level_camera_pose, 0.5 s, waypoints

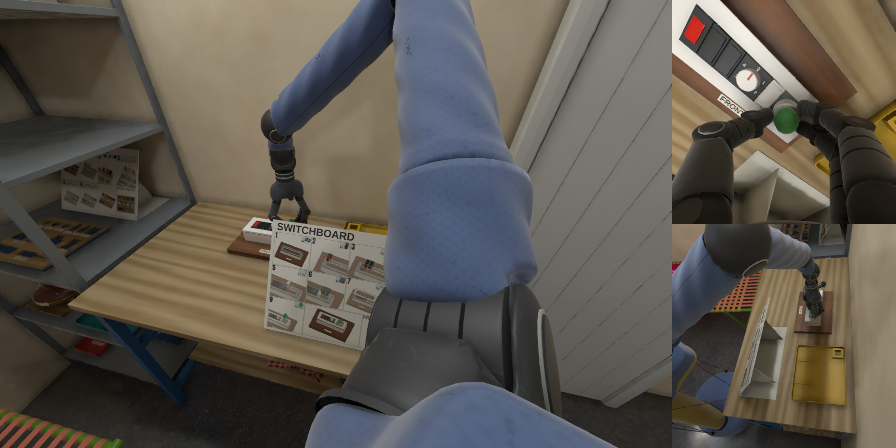R -163 543 744, -1 100 -2, 90 1 44, 28, tips 0 -25 176, 15 26 177, -15 26 178. Head -58 36. Camera 648, 0 59 81, 100 0 0
R459636436499600498590501544028t500500500i500500500m500500500 E500500

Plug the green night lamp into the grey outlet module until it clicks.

R459638436499600499590501544013t500523491i500482495m500481494 E501500
